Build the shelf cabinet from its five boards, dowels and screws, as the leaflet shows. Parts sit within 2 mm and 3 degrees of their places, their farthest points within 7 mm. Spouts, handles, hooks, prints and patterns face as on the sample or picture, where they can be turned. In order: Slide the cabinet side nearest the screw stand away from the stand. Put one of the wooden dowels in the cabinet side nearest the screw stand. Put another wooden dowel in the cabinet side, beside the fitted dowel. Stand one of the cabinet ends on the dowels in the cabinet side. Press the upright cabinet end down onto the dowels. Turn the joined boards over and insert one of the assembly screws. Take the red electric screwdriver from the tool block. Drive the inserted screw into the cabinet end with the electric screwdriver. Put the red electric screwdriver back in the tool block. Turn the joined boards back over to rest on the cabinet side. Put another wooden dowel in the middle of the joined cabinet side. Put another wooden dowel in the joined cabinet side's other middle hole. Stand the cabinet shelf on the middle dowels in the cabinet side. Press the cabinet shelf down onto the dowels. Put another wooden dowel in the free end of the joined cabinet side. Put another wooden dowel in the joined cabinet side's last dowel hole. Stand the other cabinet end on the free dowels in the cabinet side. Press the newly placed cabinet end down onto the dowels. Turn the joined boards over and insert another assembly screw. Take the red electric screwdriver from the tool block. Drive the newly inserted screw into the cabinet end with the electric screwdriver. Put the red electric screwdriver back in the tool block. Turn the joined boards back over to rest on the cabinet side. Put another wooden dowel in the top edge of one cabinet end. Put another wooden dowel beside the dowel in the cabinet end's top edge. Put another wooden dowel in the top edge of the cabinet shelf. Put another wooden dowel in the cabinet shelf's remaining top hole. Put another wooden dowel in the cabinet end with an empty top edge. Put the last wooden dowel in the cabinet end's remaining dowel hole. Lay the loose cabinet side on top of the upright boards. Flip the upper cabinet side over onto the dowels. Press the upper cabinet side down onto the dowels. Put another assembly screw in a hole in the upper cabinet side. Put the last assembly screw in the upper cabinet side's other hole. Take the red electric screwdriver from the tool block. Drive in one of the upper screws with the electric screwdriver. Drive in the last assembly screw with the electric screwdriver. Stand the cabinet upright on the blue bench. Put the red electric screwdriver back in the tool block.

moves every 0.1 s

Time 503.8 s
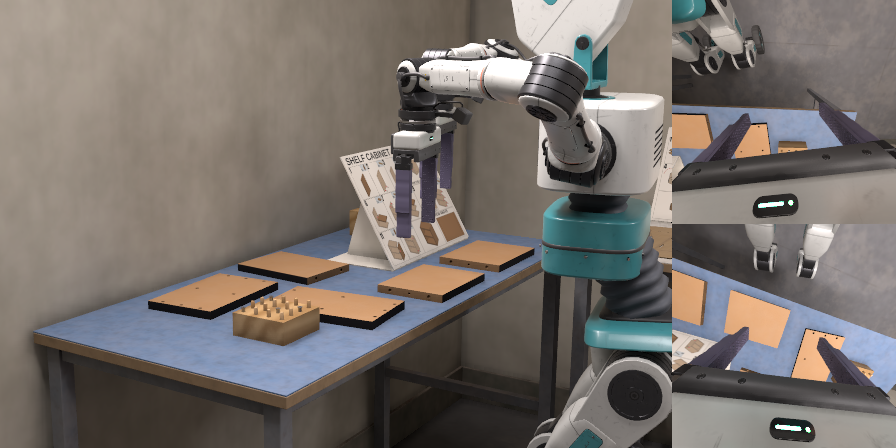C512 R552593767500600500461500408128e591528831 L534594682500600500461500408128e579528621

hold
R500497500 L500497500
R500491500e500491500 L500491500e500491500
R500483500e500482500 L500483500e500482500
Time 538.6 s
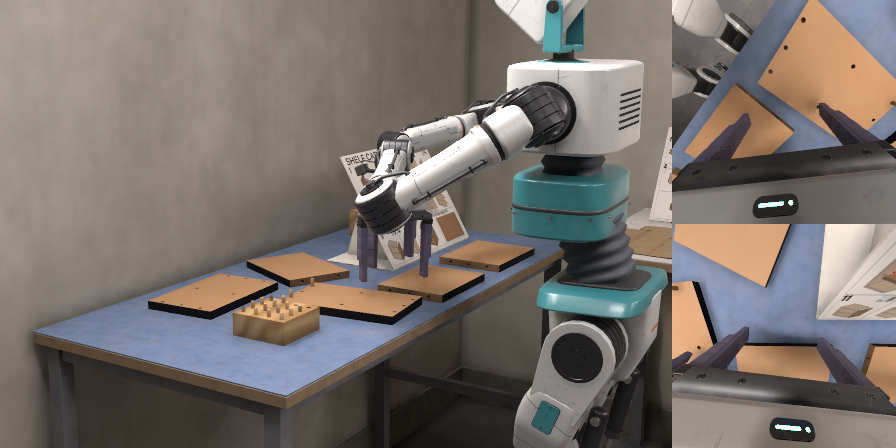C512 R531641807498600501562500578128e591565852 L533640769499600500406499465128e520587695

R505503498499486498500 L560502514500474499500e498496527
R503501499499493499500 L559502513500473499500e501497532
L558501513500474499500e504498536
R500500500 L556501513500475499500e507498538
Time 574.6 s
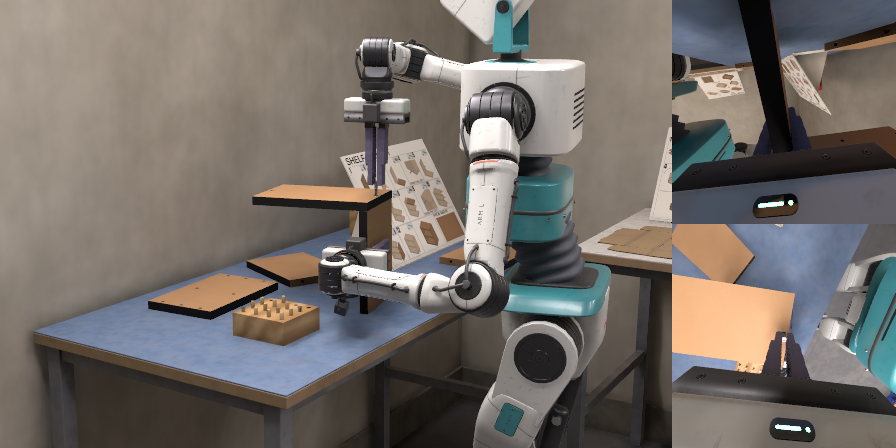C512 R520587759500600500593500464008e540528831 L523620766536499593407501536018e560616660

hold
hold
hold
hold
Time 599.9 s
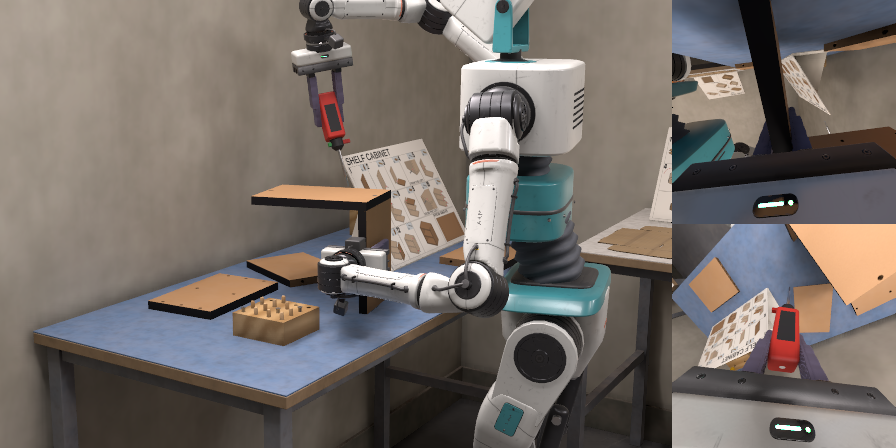C512 R495563824512597521404517477042e557500837 L522620766536499593407501536018e559616660

R490505531512528502500e487507486
R490505531513527503500e486509486
R490505532514527504500e485512486
R492506535514527504500e485516489
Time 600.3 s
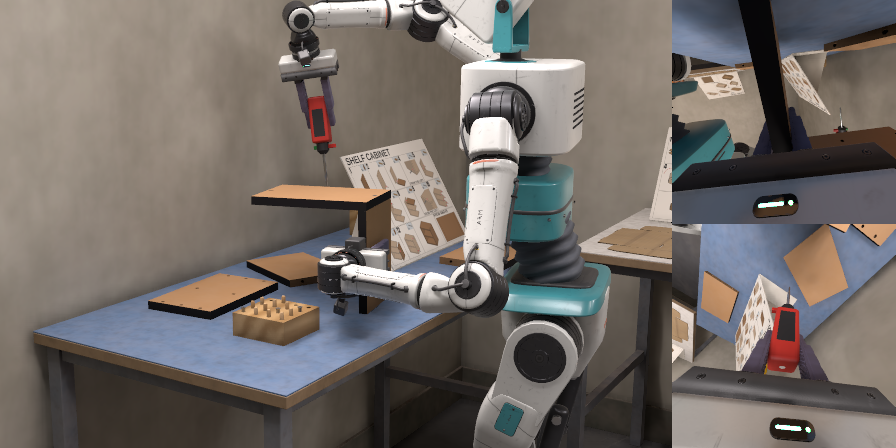C512 R490566838520592533403513522042e551504831 L522620766536499593407501536018e559616660

R495507540514526504500e487520495
R503509549511521504500e494517511
R512511556508516503500
R520512558505509502500e515506537
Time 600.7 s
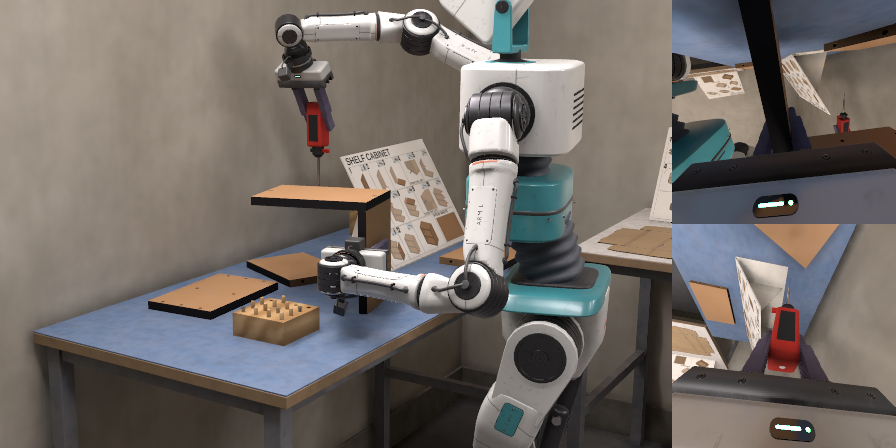C512 R492570860528587541416502555042e548512834 L522620766536499593407501536018e559616660

R524513556e522502541
R525512556e525503540
R525512556e525508537
R525513555
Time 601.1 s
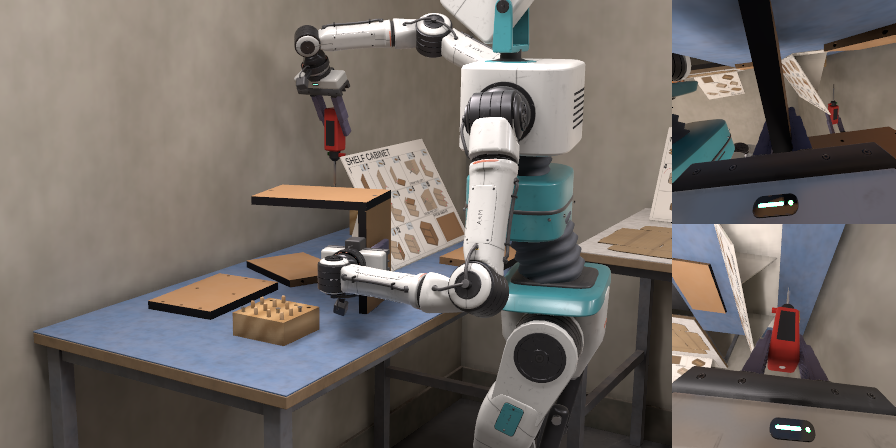C512 R501575882528586542417500556042e559514852 L522620766536499593407501536018e559616660

R526513555e523513530
R526512555
R525512556
R525512556e516518520
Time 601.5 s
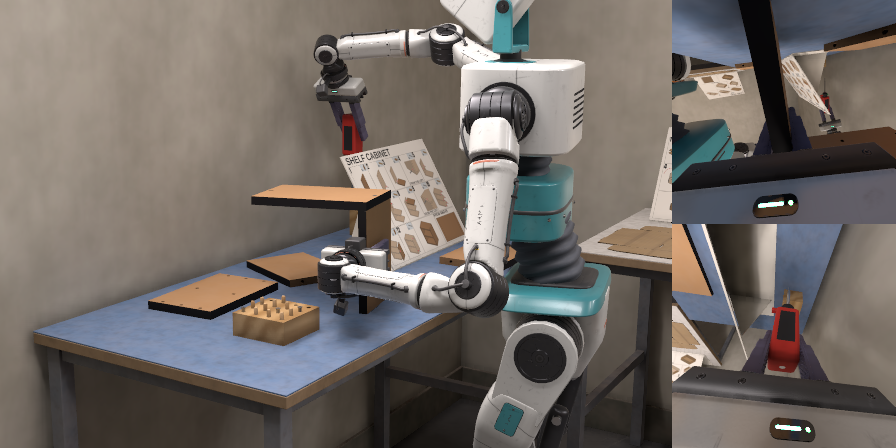C512 R514582910529587541417500556042e568520864 L522620766536499593407501536018e559616660

R525512555e513518516
R523511550e509518512
R519510543
R513511529
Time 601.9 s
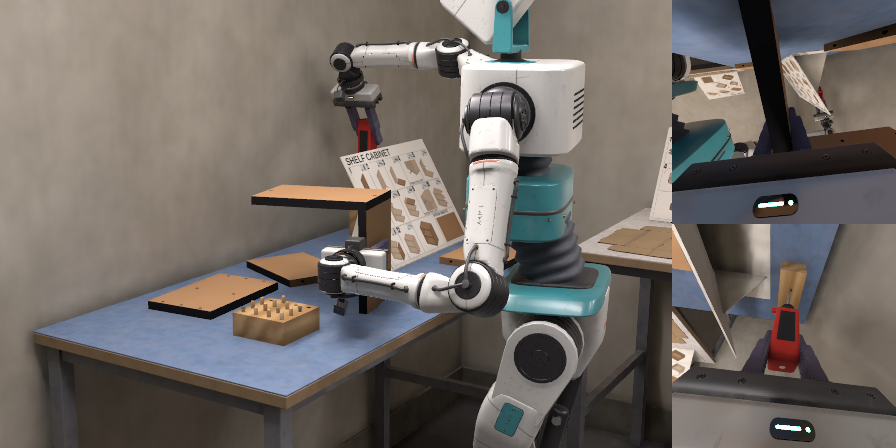C512 R525588932529587541417501556042e572529869 L522620766536499593407501536018e559616660

R506511515
R501506505
hold
hold
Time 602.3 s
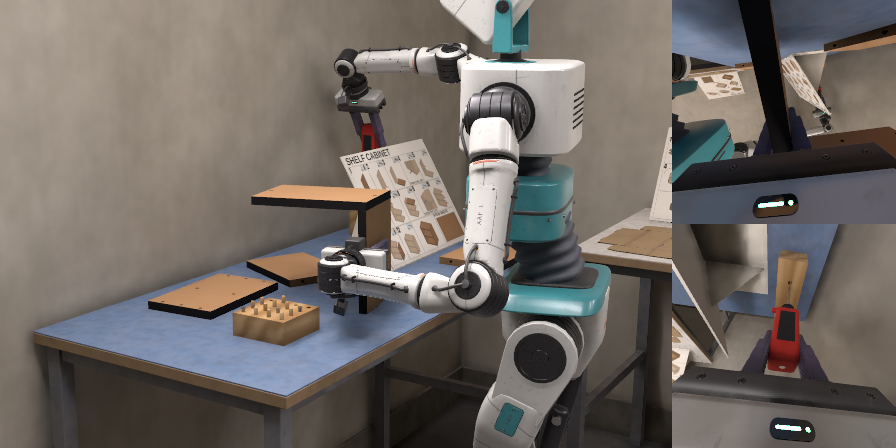C512 R526591936529586542417500556042e572531870 L522620766536499593407501536018e559616660

hold
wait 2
R500503499
R500507499
R500509499
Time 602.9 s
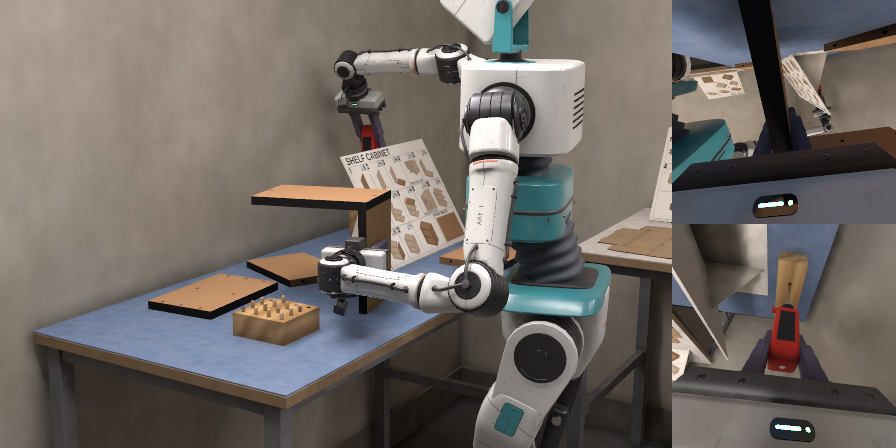C512 R526592936529586542417500556042e572531870 L522620766536499593407501536018e559616660

R499509499
R499509499
R500509500
hold
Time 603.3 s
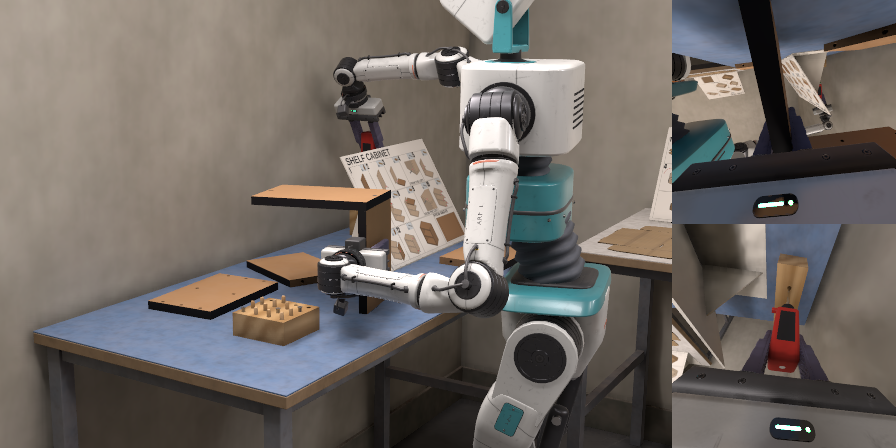C512 R526596936529586542417500556042e572533871 L522620766536499593407501536018e559616660

R500501500
hold
hold
R500508500 L501491501499500501500
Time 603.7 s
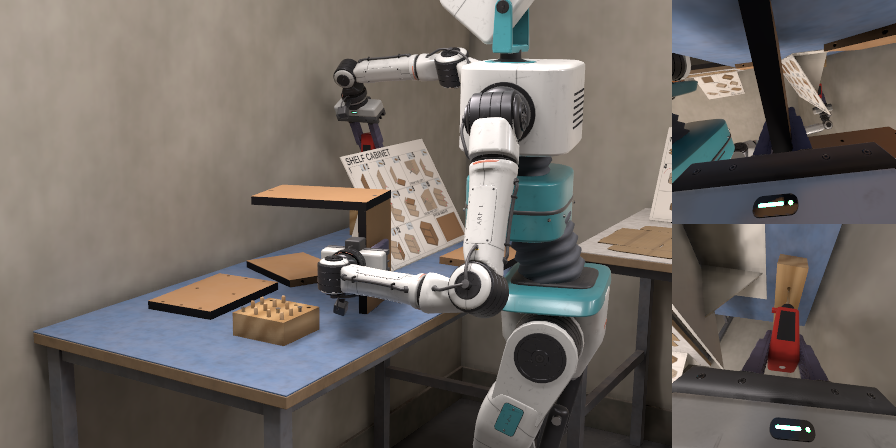C512 R526597936528586541417500556042e572534871 L522620766536499593407501536018e559616660

R501518500 L499478502497500497500
R501523500 L494459503494501485500
R501523499 L491450504491501473500
R500520500 L488452504489500466500
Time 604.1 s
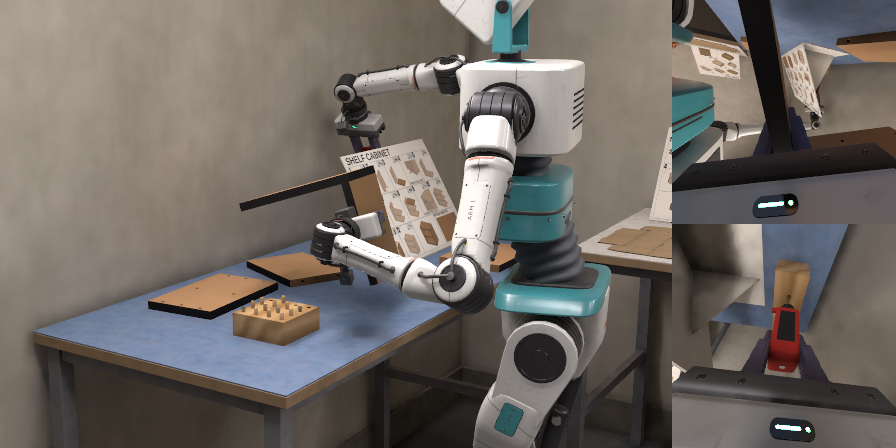C512 R526607936529586541417500556042e572538871 L520607767537502593411530535018e552613656

R500515500500500500524 L487458505488499462500
R501507500 L487463505487499461500
L487468505486500462500e472485494
L486471505486500462500e473483495
